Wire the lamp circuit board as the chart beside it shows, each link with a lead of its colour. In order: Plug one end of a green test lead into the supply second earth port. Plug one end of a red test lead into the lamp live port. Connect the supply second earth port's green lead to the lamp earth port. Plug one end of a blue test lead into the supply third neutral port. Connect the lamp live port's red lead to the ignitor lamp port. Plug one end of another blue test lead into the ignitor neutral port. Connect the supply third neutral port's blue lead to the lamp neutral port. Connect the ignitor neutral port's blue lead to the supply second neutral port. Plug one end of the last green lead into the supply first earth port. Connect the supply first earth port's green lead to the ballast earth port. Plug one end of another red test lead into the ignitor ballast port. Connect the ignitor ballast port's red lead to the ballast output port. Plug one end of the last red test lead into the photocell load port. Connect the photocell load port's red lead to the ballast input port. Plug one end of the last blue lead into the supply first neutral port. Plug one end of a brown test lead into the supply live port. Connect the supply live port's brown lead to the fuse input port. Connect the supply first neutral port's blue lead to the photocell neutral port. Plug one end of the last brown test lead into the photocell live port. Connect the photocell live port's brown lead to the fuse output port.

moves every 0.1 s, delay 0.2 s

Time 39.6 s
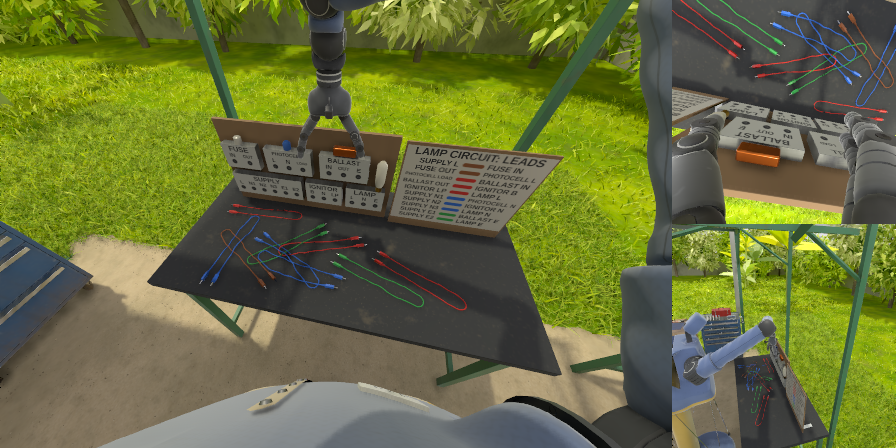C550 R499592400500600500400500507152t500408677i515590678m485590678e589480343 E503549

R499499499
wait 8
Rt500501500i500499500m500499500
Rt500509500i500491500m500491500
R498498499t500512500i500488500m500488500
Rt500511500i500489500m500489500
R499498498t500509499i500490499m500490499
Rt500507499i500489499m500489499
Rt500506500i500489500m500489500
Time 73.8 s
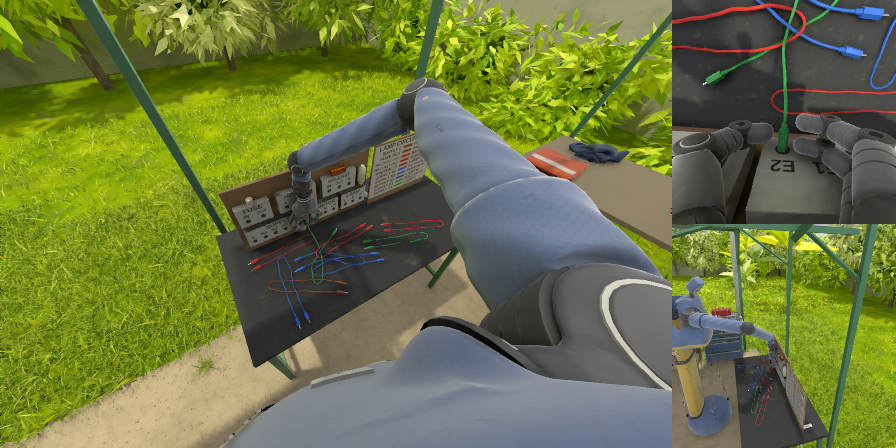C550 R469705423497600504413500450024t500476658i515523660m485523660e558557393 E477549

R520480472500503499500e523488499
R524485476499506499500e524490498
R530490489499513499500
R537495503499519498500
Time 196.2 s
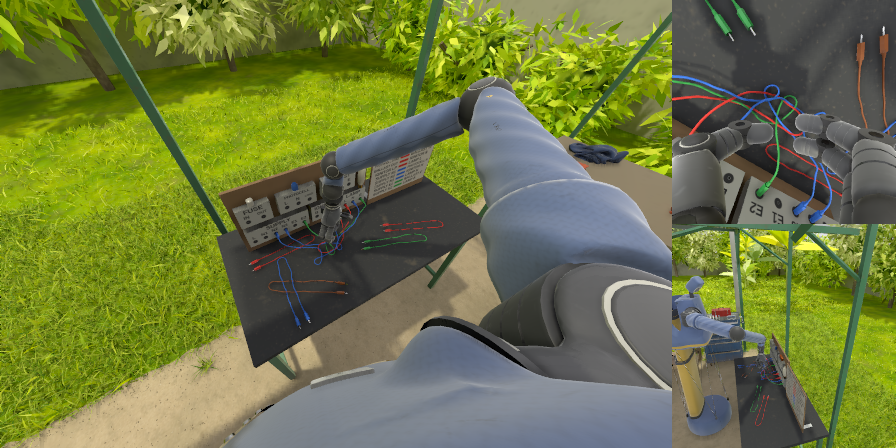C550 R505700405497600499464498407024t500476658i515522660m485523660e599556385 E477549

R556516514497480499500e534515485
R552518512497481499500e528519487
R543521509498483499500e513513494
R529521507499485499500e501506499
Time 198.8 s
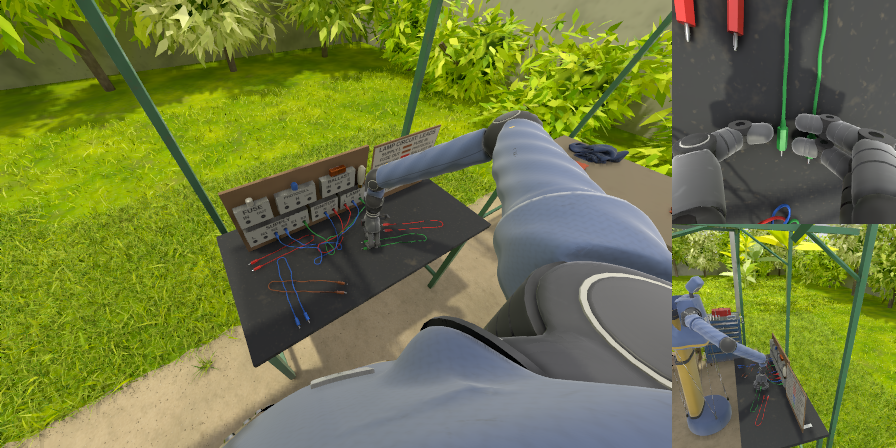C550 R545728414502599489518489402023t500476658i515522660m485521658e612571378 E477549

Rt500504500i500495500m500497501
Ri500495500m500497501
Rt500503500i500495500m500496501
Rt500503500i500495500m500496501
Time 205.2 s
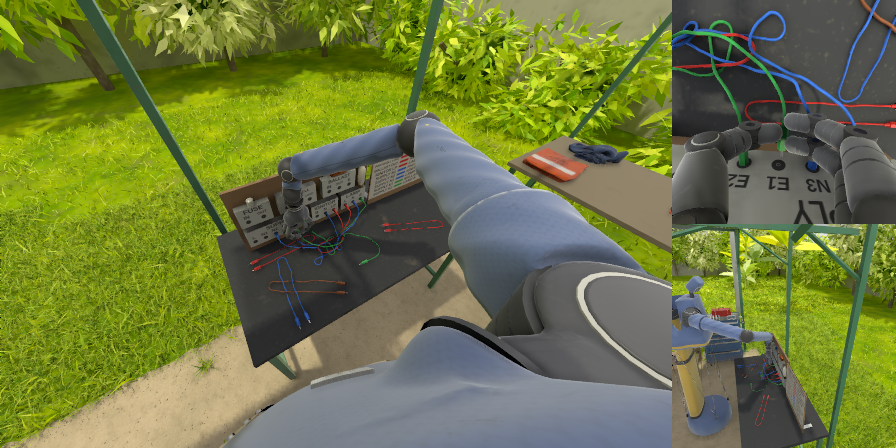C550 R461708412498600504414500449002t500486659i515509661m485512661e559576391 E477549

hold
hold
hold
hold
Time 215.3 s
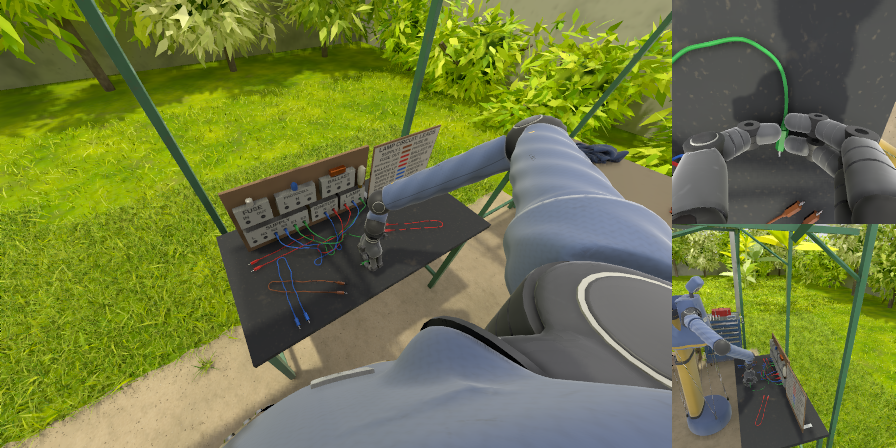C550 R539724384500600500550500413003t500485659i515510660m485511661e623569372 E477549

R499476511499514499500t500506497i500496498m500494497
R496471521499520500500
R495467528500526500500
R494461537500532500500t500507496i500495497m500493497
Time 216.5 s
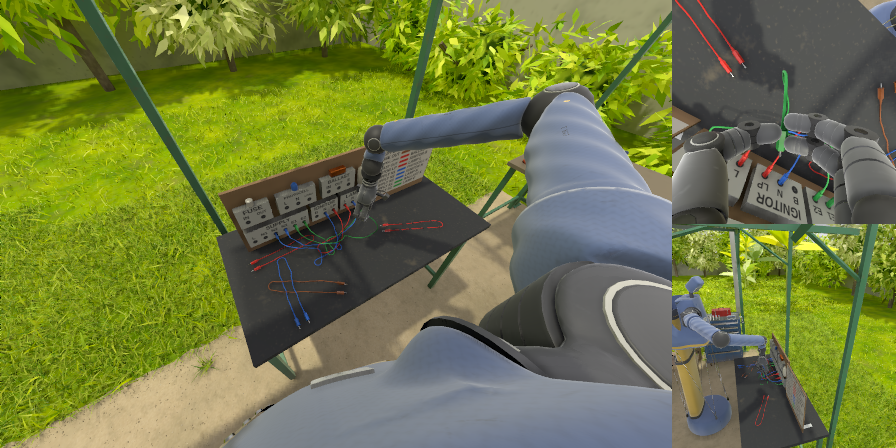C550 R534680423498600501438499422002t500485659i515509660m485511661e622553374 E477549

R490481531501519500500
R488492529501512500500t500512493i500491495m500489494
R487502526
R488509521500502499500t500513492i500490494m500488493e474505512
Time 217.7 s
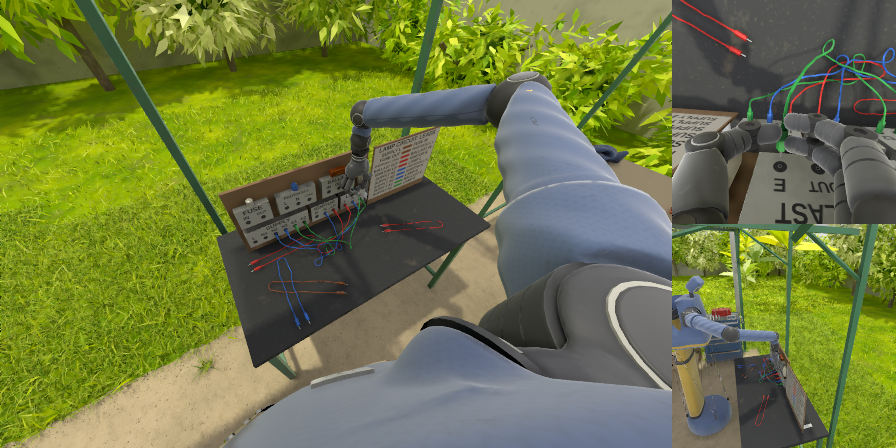C550 R526676448499600502414500449002t500486659i515509660m485511661e606553382 E477549

Rt500517489i500487492m500484491
hold
Rt500518488i500486491m500483490
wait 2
R498498501t500519487i500485491m500482490
R496498503
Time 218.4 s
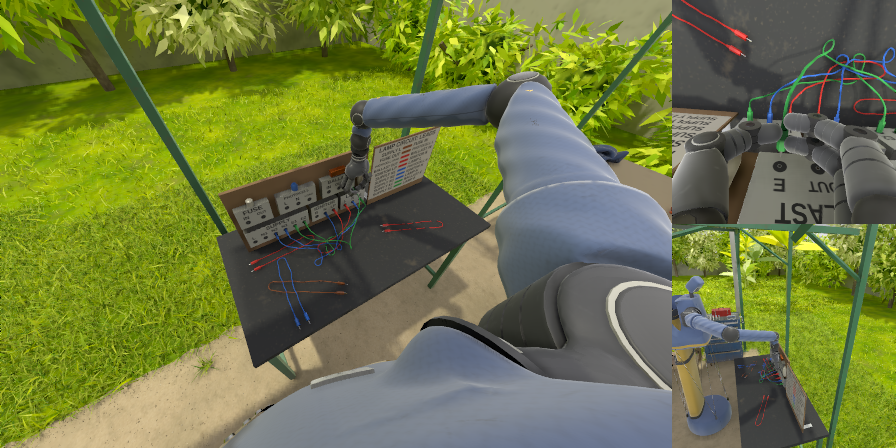C550 R526676448499600502414500449002t500486659i515509660m485511661e606553382 E477549

R495499505t500520486i500484490m500481489
R496499505
R496498505t500521485i500483489m500480488
R496497504
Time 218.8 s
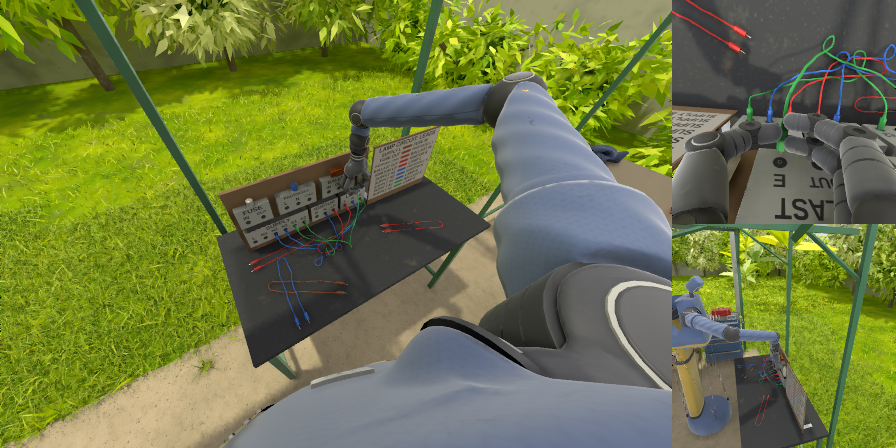C550 R525676450499600502414500449001t500486659i515509661m485511661e604553383 E477549

R496497504t500522484
R497497503
R498497502
R498497501
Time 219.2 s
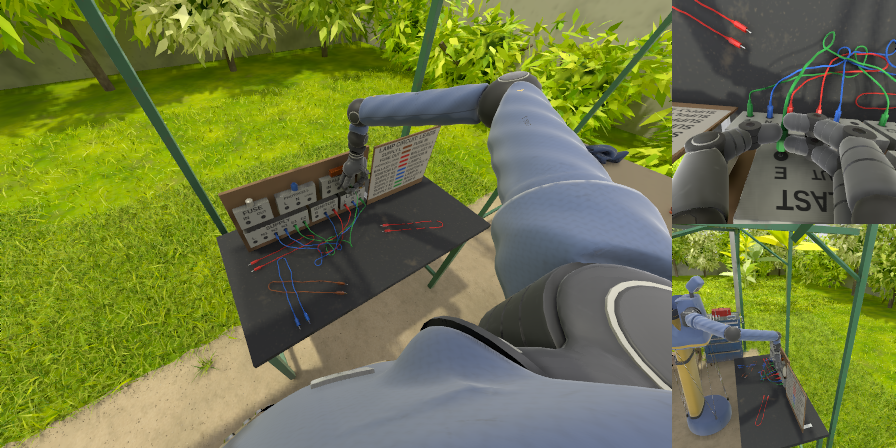C550 R524676452499600502414500449001t500486659i515508661m485511661e602553384 E477549

hold
hold
hold
hold
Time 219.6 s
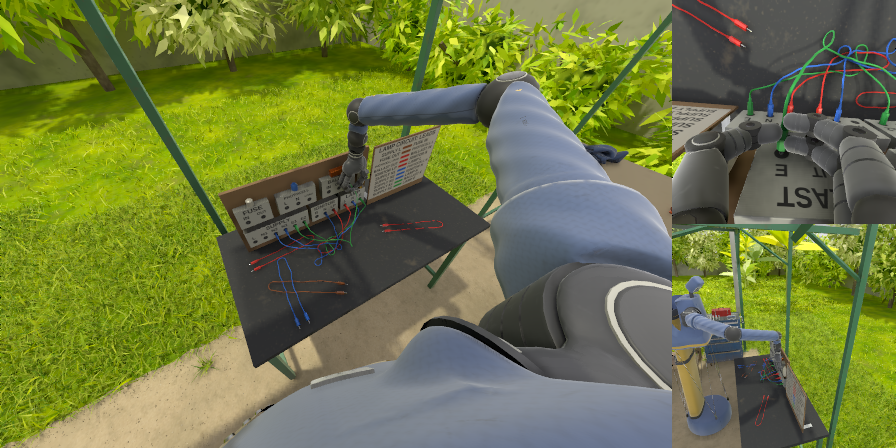C550 R524675453499600502414500449001t500486659i515508661m485511661e601553384 E477549

R497496501
R496495504
R494495506
R493496507
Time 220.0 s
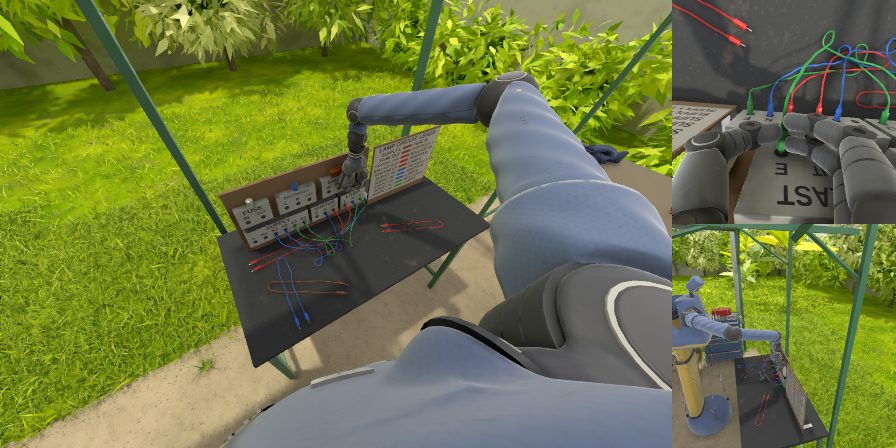C550 R523675454499600502414500449001t500486660i515508661m485511662e600553384 E477549

R494496507t500523484i500482488m500479487
hold
R498496501
R499497499
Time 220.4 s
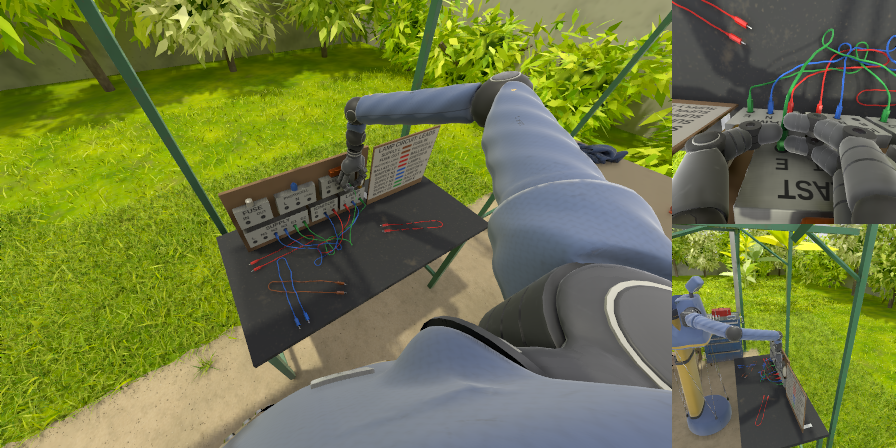C550 R522675455499600502414500449001t500487660i515509661m485511662e598553385 E477549

R499498499
hold
hold
R498498499t500520485i500484489m500481488
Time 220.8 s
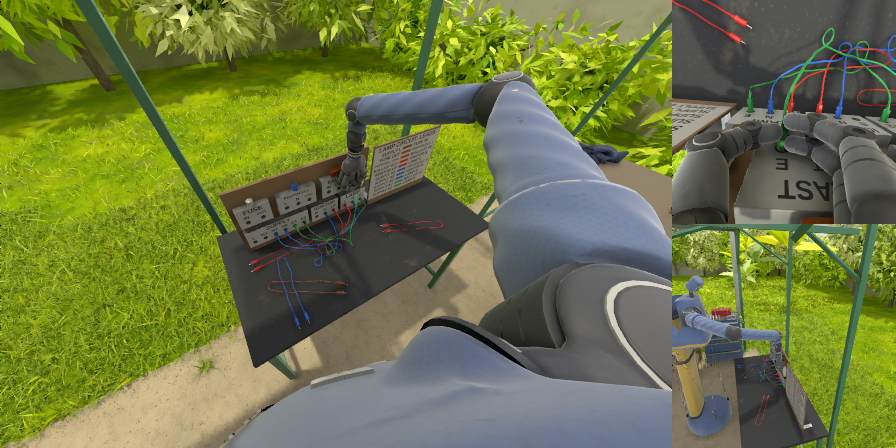C550 R523675455499600502414500449001t500487660i515509661m485511662e600553385 E477549

R499498498t500509492i500496494m500493493
Rt500495497i500509498m500506497
Rt500490499i500514499m500511498
Rt500488501i500515501m500512500
Rt500492501i500509501m500508501
Rt500497500i500503500
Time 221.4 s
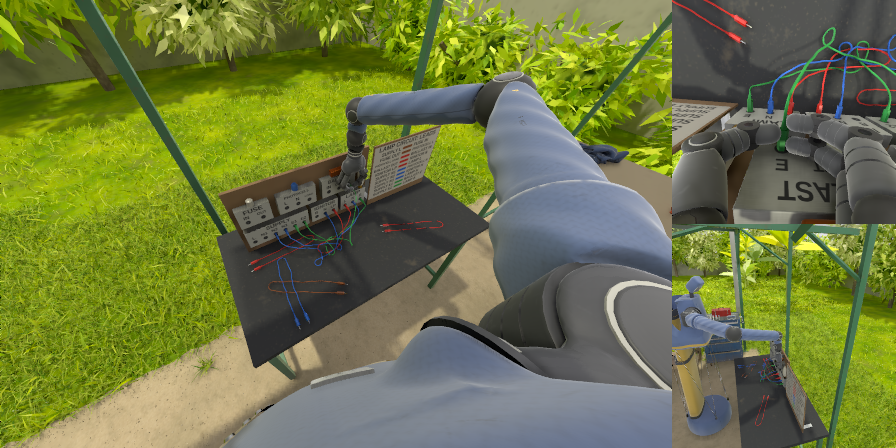C550 R523675454499600502414500449015t500481658i515518659m485518659e600553384 E477549

hold
R500499498t500501500i500499500
hold
hold
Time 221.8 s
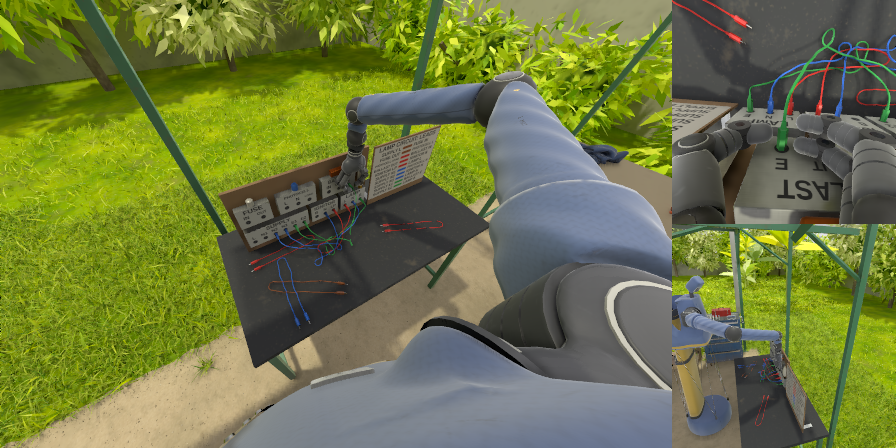C550 R523675454499600502414500449025t500475658i515523660m485523660e600553384 E477549

hold
R501491496
R504484491
R510478481
R516478472e526490489
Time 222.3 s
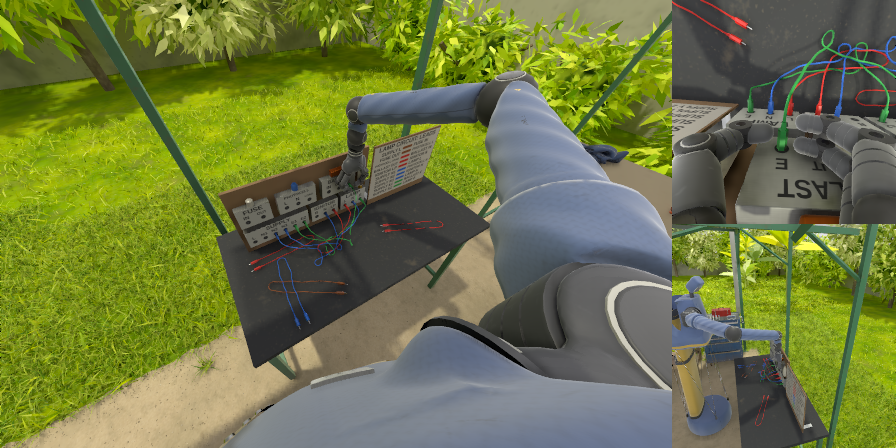C550 R524672453499600502414500449024t500476659i515522660m485523660e602552383 E477549

R522481470500496500500e529489487
R528485472499491500500e529486486
R537489481498480501500m500499500e530481484
R545495488497471501500e530488483
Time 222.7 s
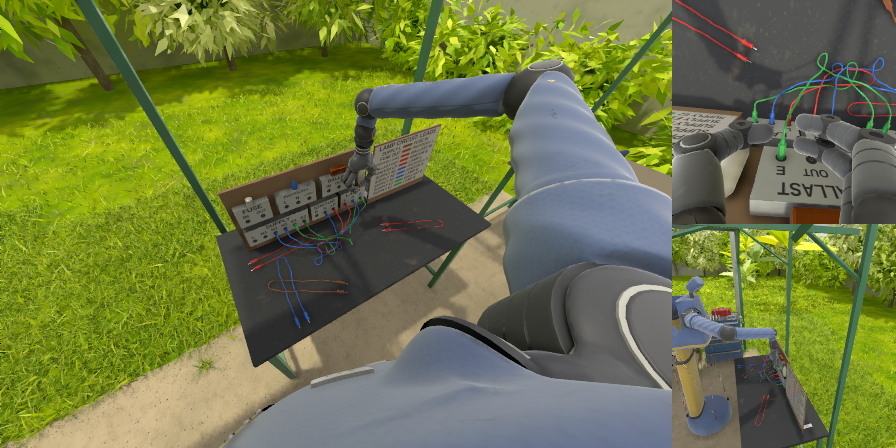C550 R532665442498600503417500444024t500476659i515522660m485523660e615546378 E477549

R550496496496464501500e527494484
R551497500496462501500e521496487
R548504502496463500500e513499492
R544510501497465500500e510505494
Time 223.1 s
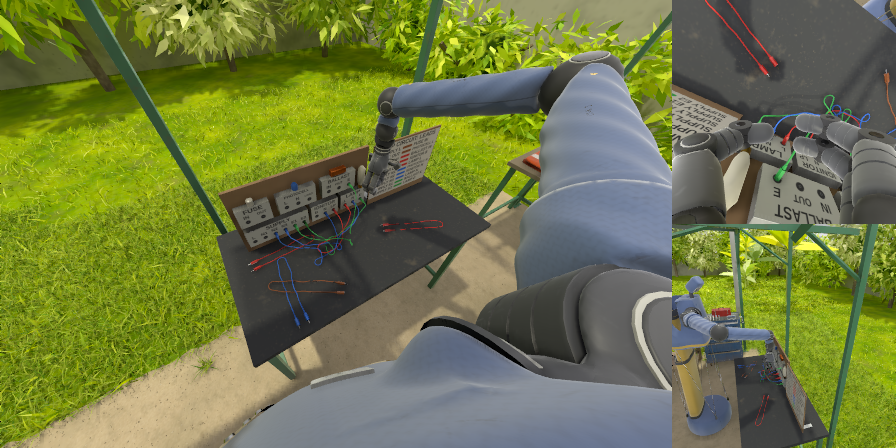C550 R552663440496600497452495413024t500476659i515522660m485522660e627541370 E477549

R533524500498471499500e502512500
R524538500498477499500
R512551500499484499500
R505561499499490499500
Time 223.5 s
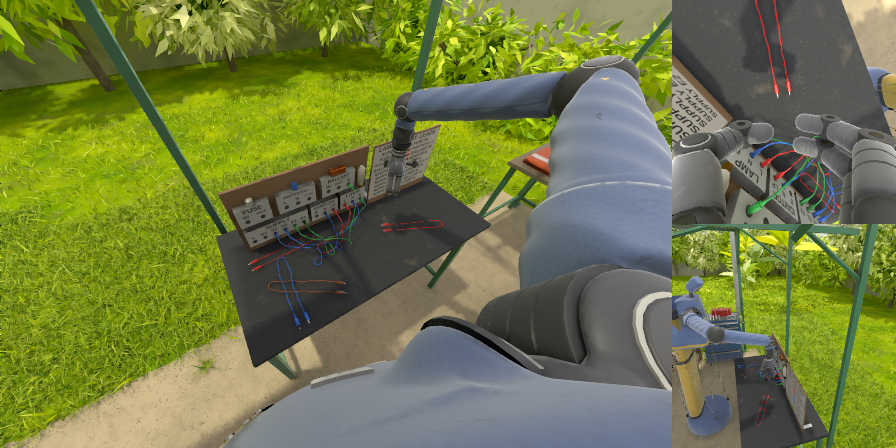C550 R566674440499600491492491401024t500476659i515522660m485522660e629545369 E477549

R500564498500493499500
R499562498501495500500e480530512
R499555498501495500500e480527510
R499546498501496500500e481525509
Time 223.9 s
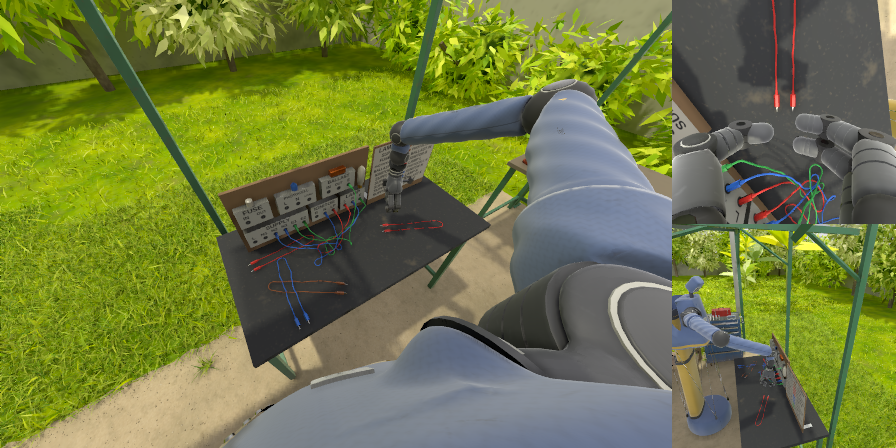C550 R568700440501599489505489401024t500476659i515522660m485522660e622556374 E477549

R498535498501497500500
R499527498501498500500
R499517498
R500509499501499500500
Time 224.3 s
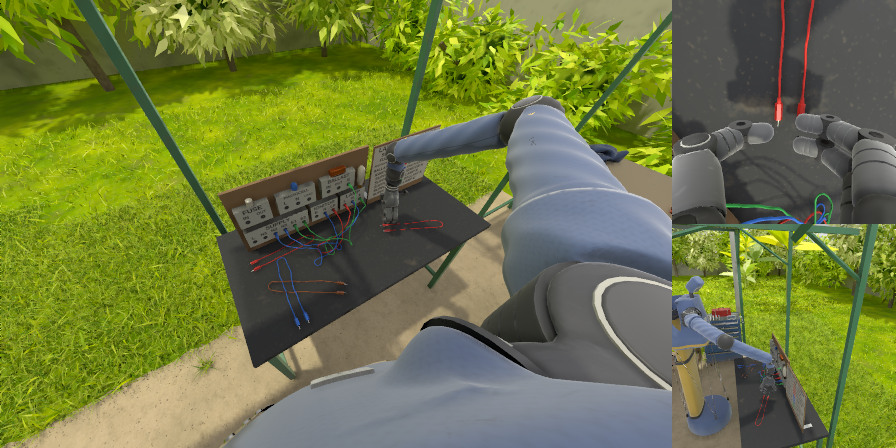C550 R568716440501599489510489401024t500476659i515522660m485522660e616564377 E477549

R499503499
hold
hold
hold
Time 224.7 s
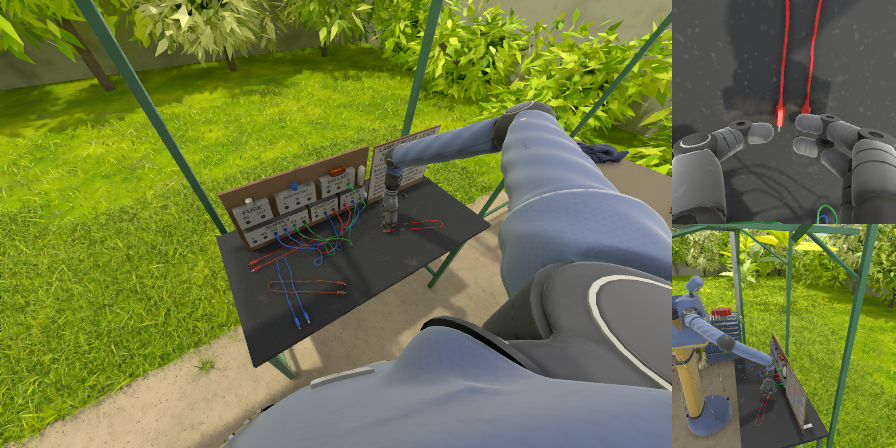C550 R568719440502599489511489401024t500476659i515522660m485522660e615566377 E477549

hold
R504504499
R508510500500501500500
R511515500
R510516501
R506515500501501500500
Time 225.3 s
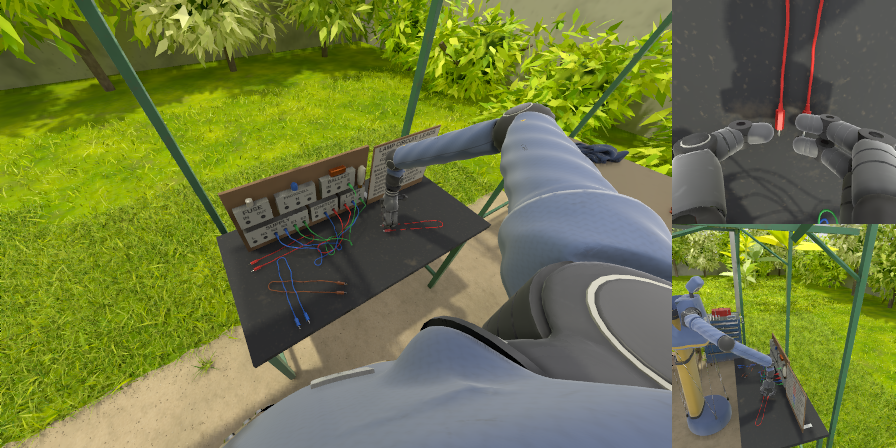C550 R570723440501599489510489401024t500476659i515522660m485522660e615568377 E477549

R501512499
R499506498
Rm500501501
hold
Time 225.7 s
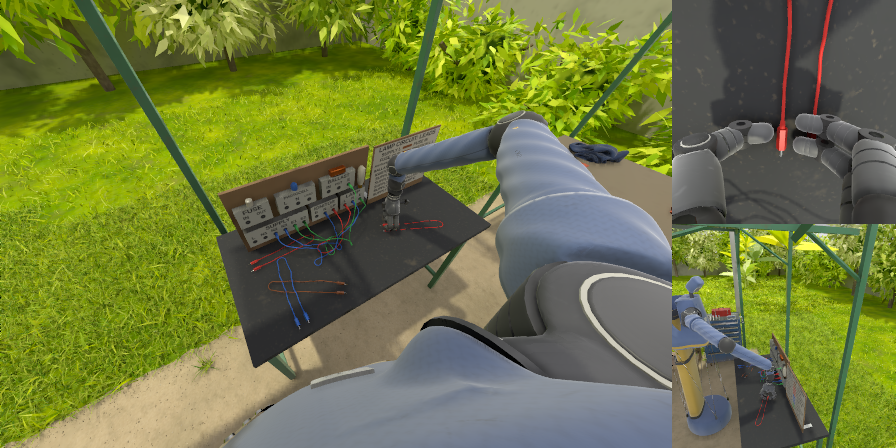C550 R572729441501599489509489401023t500476659i515522660m485521659e614572377 E477549

Rm500502502
Rt500504500i500496500m500498502
R500499498t500505500i500495500m500497501
R500497498m500496501
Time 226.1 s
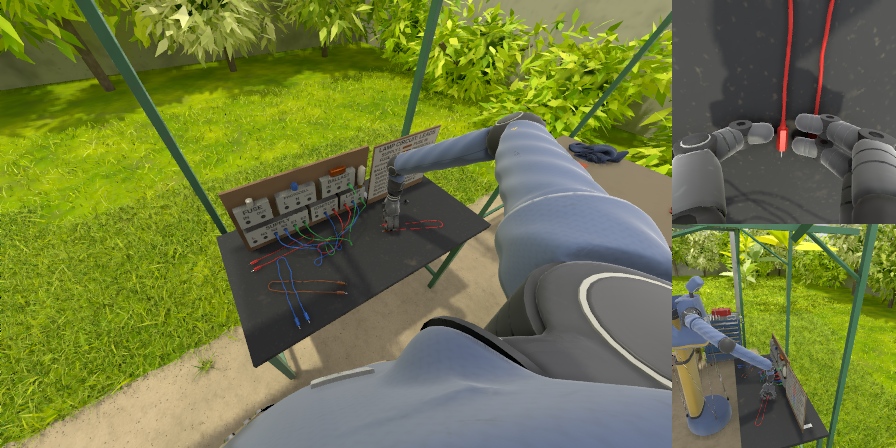C550 R573729441501599489509489401022t500477659i515522660m485521659e614572377 E477549

Rt500504500i500495500m500496501
Rt500503500i500495500m500496500
Rt500503500i500495500m500495500
R499498499500500500500t500503500i500495500m500495500
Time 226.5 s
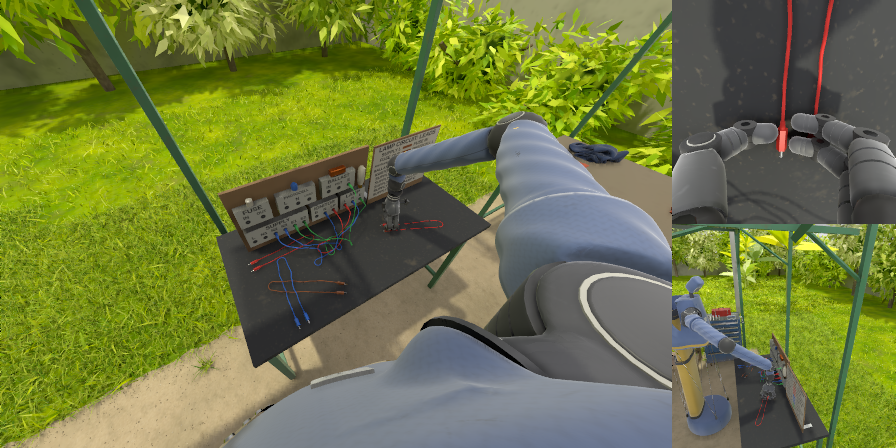C550 R573728440501599490509490401011t500482659i515516660m485516660e614571377 E477549

Rt500504500i500495500m500495500
Rt500504500i500495500m500495500
Rt500499500i500495500m500501500
Rt500506495i500495496m500494496
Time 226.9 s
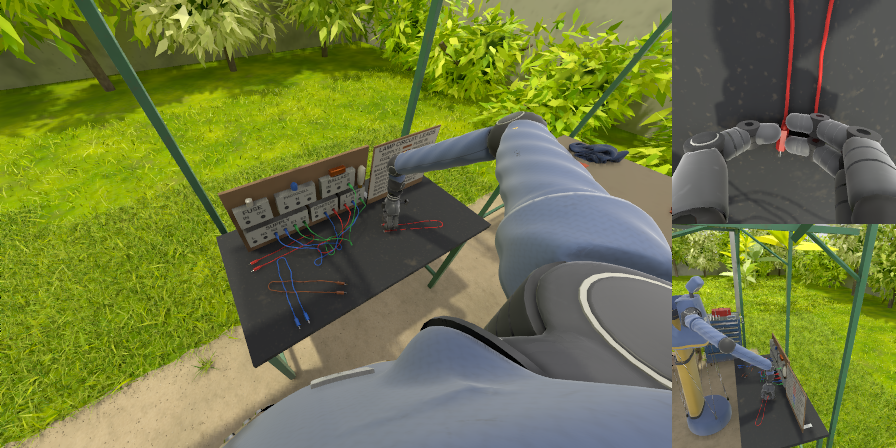C550 R573728441501599489509489401003t500485659i515511660m485512661e614571377 E477549

R499497498t500516490i500488492m500486492
R499493498502500500500t500522485i500483489m500481489
R500487498505500501500
R502477496507501501500
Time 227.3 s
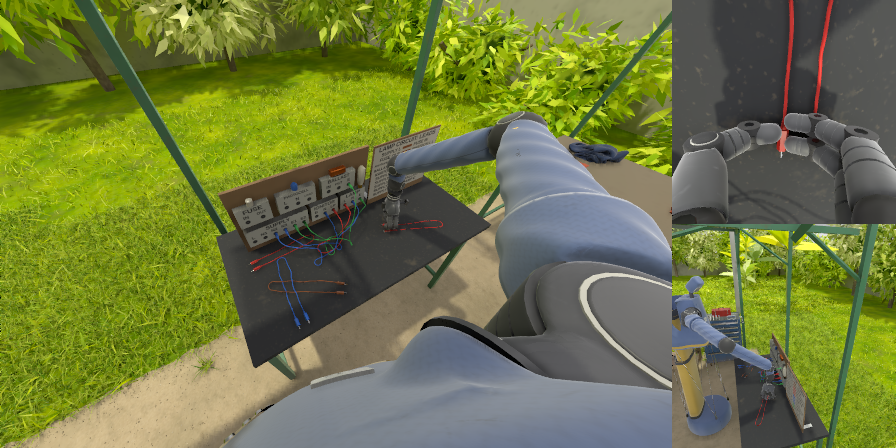C550 R572728440501600490509490401002t500486658i515510660m485512661e615571376 E477549

R503467493508502501500t500521485m500480488e529482486
R506456487505503501500e531476484
R509446482502505501500
R511440480501507500500
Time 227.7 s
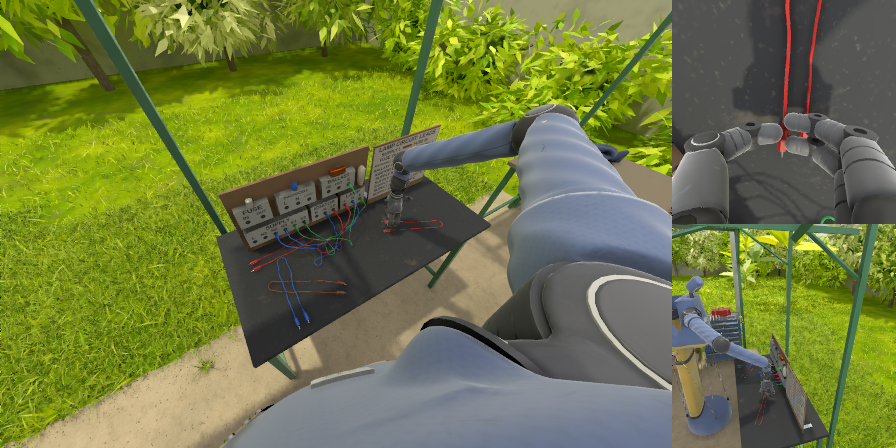C550 R574715438500600500507500400002t500487659i515509661m485512661e628562370 E477549

R510437478500508500500
R503438478499509500500e527478480
R493438479499511500500e520479484
R477443481500514500500e506483494
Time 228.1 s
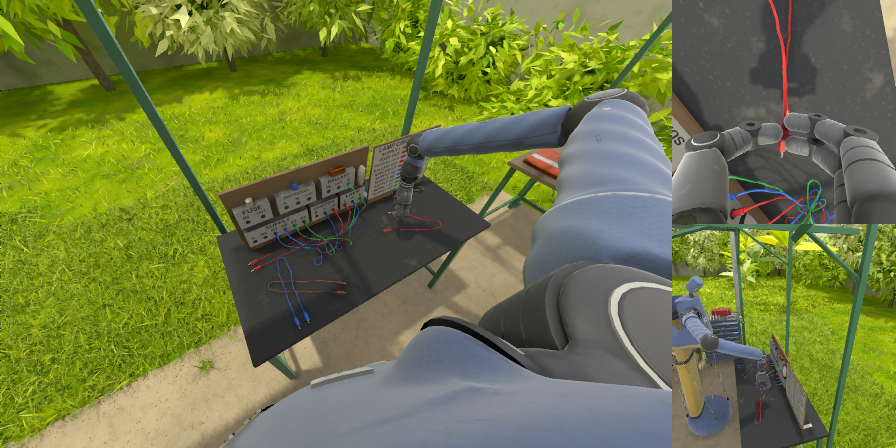C550 R577691430499600502496502400002t500487659i515509661m485512661e643552359 E477549

R462451483500516500500
R448460487500518500500
R440469488500519500500
R436477489500520500500e465491527
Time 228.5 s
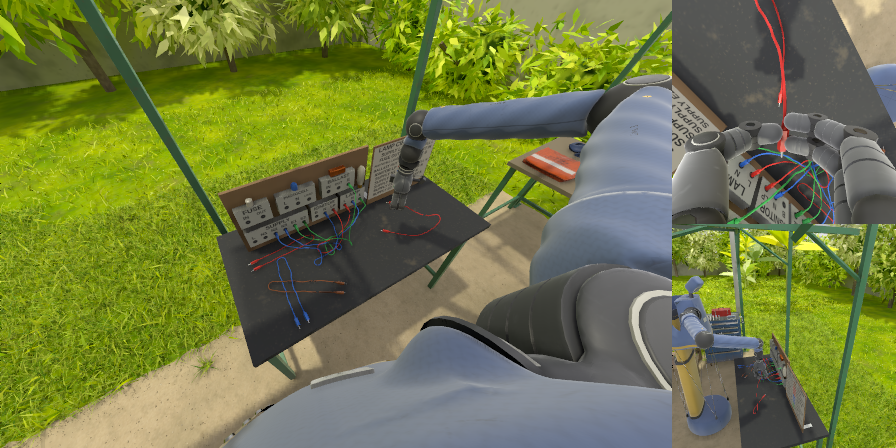C550 R563671424499600504474504403002t500487659i515509661m485512661e643546359 E477549

R435483488500520500500e460493529
R435489488501520500500e457496529
R434495487501520500500e453499529
R434498487502520500500e448500529
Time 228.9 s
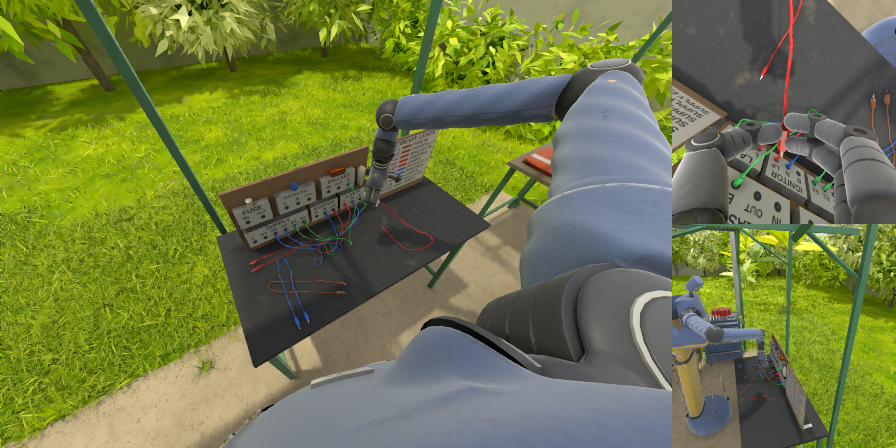C550 R538664420501600506448505415002t500487659i515509661m485512661e628543370 E477549

R438499488501520500500e448501526
R444500489501518500500
R451503491501515500500e456498518
R460511492501512501500e457495515
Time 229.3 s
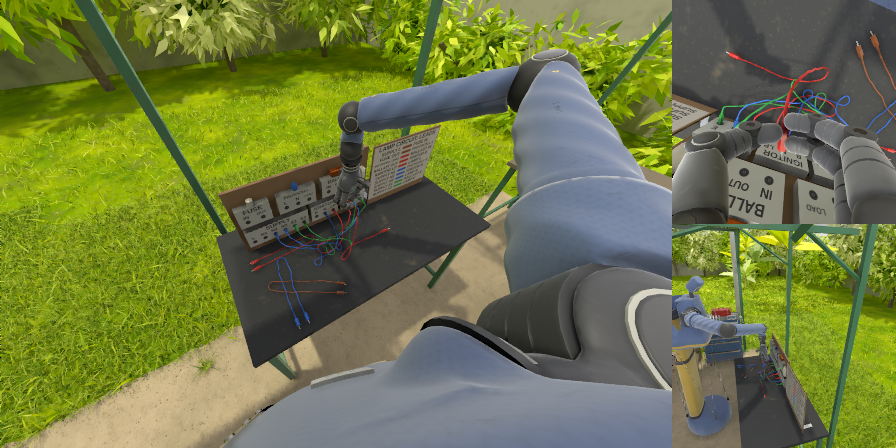C550 R512664416503600507426507433002t500487659i515509661m485512661e606542382 E477549

R465521493501511500500e462501513
R471538496501509500500e463520512
R474550501501507500500e466533510
R479557508501505500500e469538509
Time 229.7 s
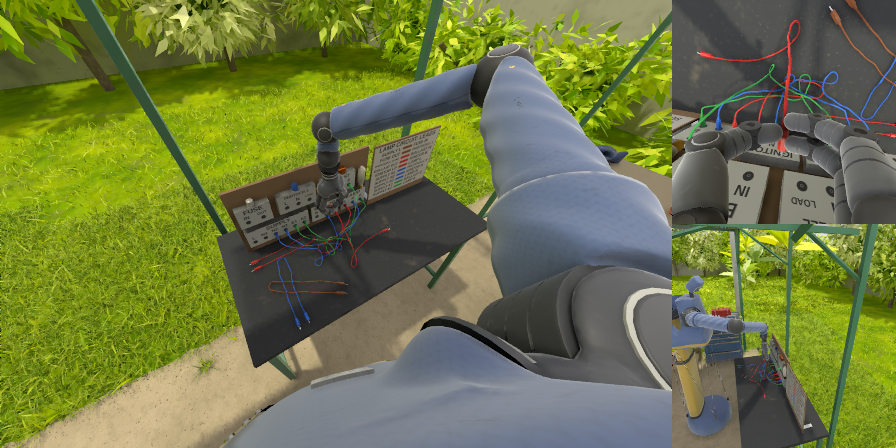C550 R497673415505600508416508446002t500487659i515509661m485512661e589544388 E477549

R484556513
R487547516e481537503
R491542513
R492531513
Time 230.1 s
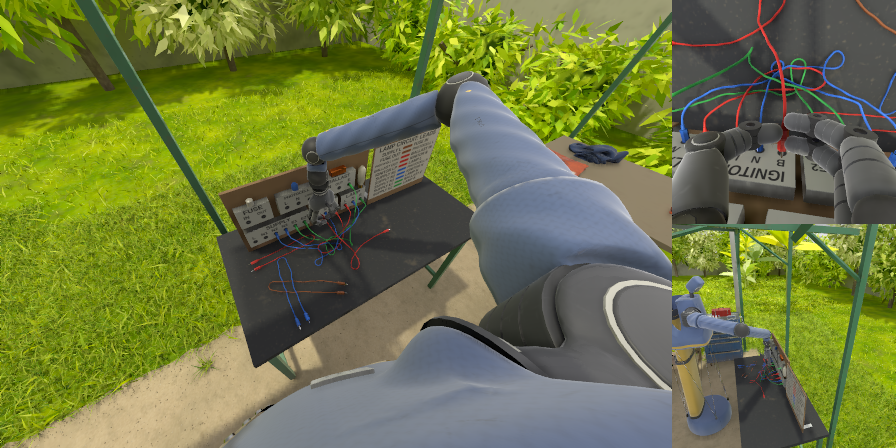C550 R490696420506600508414509450002t500487659i515509661m485512661e577558391 E477549

R493521512
R495512509501500501500
R497506504
R498501501
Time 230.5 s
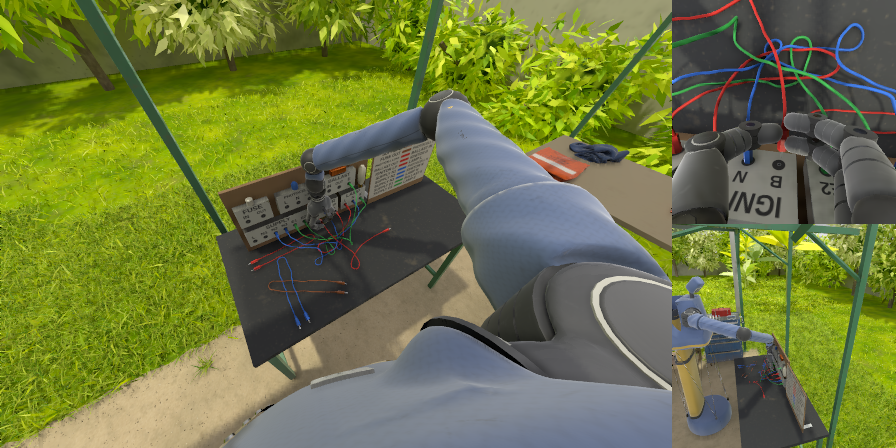C550 R487706425505600508414509450002t500487659i515509661m485512661e572565391 E477549

hold
hold
hold
hold
hold
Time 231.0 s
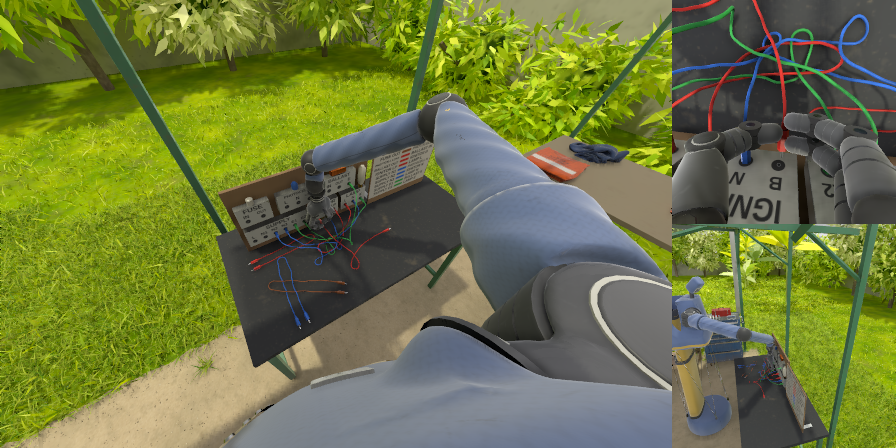C550 R487707426505600508414508450002t500487659i515509660m485512661e571566391 E477549

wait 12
R499499502
R498499504
R497500506500501500500
R496499506
R496499505
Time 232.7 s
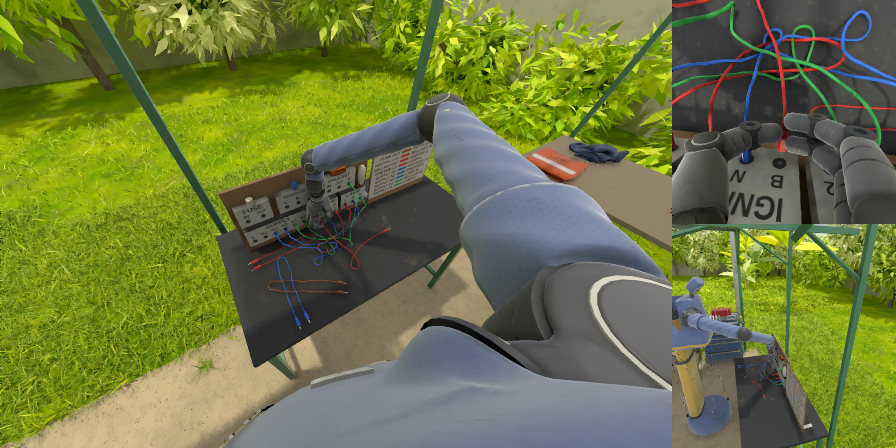C550 R486707428505600508414508450002t500487659i515509660m485512661e570566391 E477549

R497498504
R497497504
R497496504
hold
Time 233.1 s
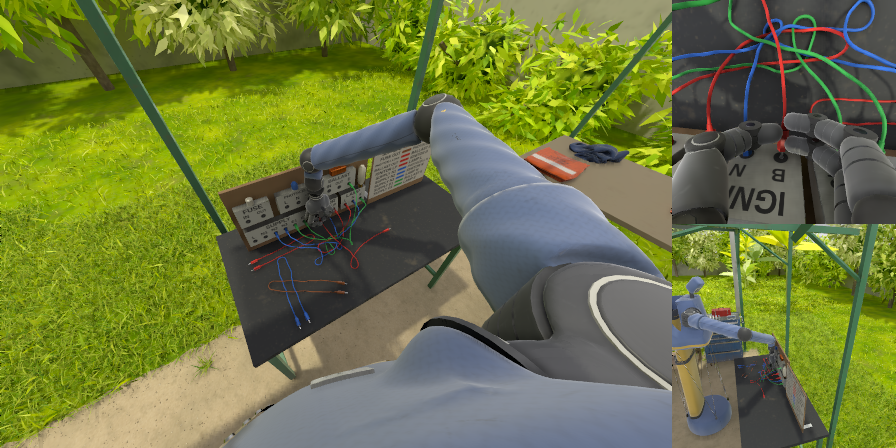C550 R485707430505600508414508450002t500487659i515509660m485512661e569567391 E477549

R498497501
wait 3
R498497501
R497495503
R495494506
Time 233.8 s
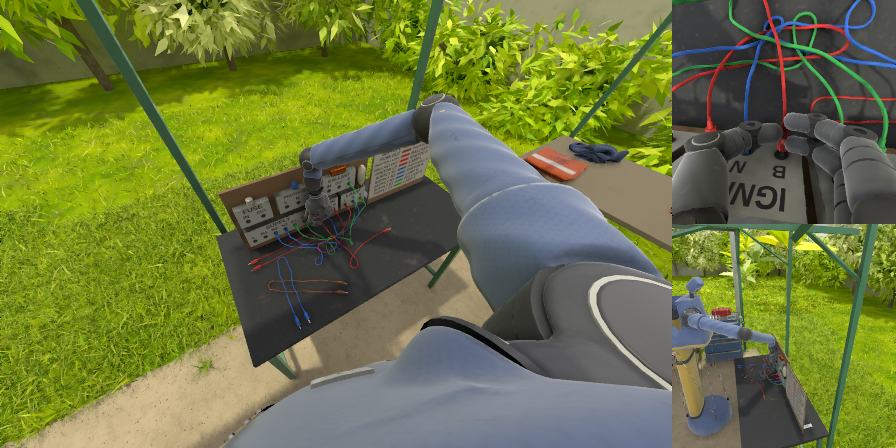C550 R485707431505600508414508450001t500487659i515509660m485512661e568567392 E477549

R494495507
R494495508
R494495507
hold
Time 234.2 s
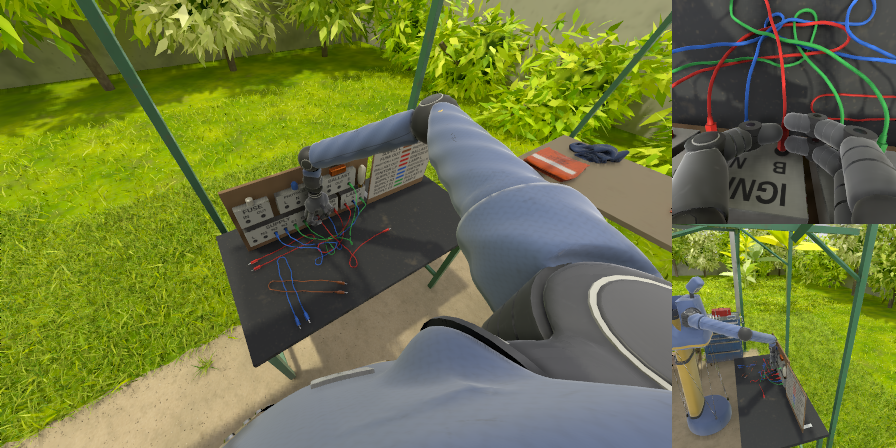C550 R484706432505600508414508450001t500487659i515509660m485512661e566567392 E477549

R498497502
R499497500
hold
hold
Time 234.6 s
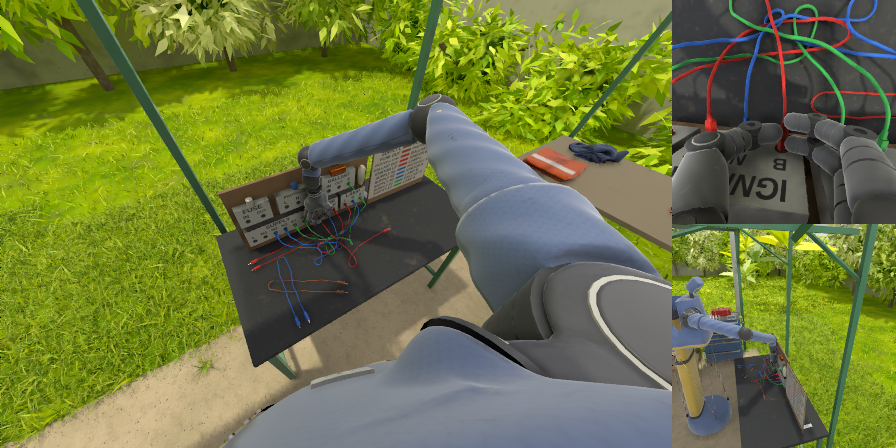C550 R483707433505600508414508450001t500487659i515509660m485512662e566567392 E477549

R499498499t500521485i500482489
Rt500515490i500489492m500486491
R500498499t500501496i500503497m500500496
Rt500490500i500512499m500509498
Rt500488501i500514500m500511499
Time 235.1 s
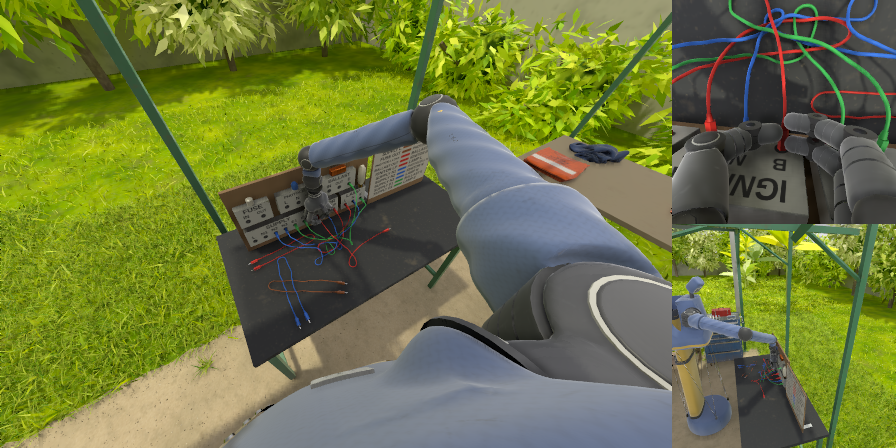C550 R484707433505600508414508450002t500487659i515509660m485512661e567567392 E477549

Rt500489501m500511500
Rt500496500i500505501m500505501
Rm500501500e496499500
hold
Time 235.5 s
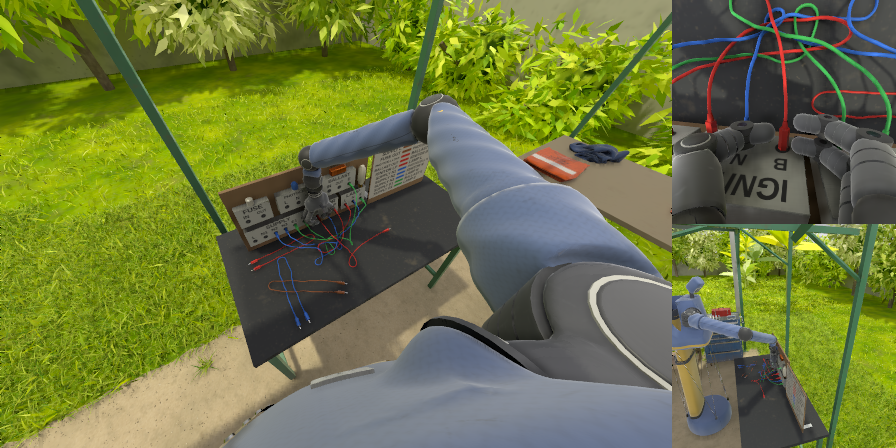C550 R484706433505600508414508450025t500476659i515522660m485523660e567567392 E477549

R499498498
hold
hold
R501492496
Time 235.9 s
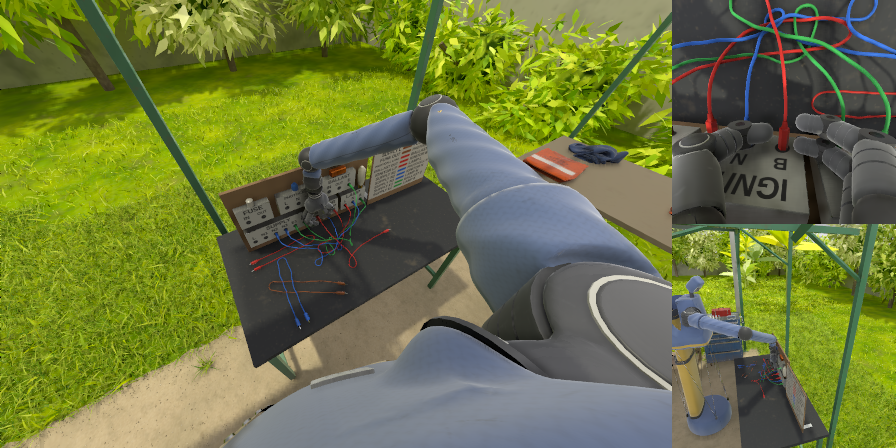C550 R484708432505600508414508450025t500476658i515523660m485523660e567567392 E477549

R503484493
R506474488
R509467483
R513459476
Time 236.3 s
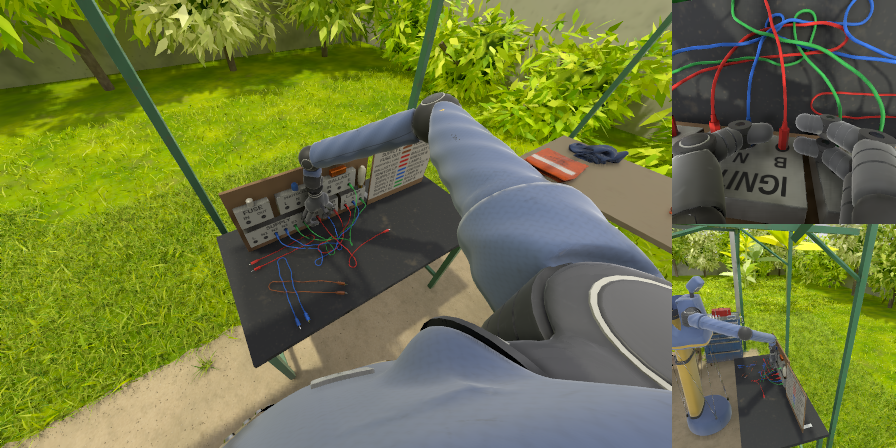C550 R485704431505600508414508450025t500476658i515523660m485523660e570564391 E477549

R515453472500501499500e525473497
R518449474499502499500e527471496
R519448480499504499500
R520454490499506500500
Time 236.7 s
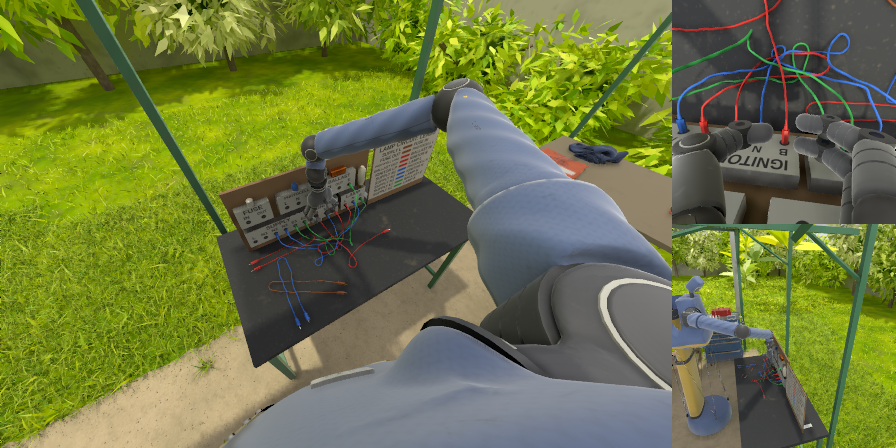C550 R490686421505599509413509451025t500476658i515523660m485523660e582553390 E477549

R523462499498509500500e522471493
R534471507498515500500e525469491
R544477511498520500500e531482489
R554486513498524500500e541496486
